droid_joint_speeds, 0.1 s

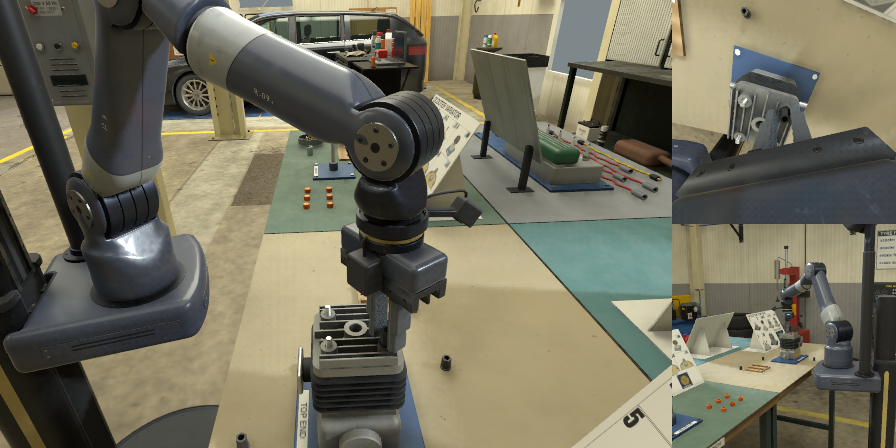R joints 50 39 70 0 71 112, 392 -391 186, 0 0 -100, 32 -95 0, 21. Torso joints 540. Base. Camera 243 -713 505, 25 86 -46, 96 -29 -3

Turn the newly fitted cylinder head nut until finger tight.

[0.00, -0.01, 0.02, 0.00, -0.01, -2.15, 0.81, 0.000, 0.000, 0.000, 0.00]
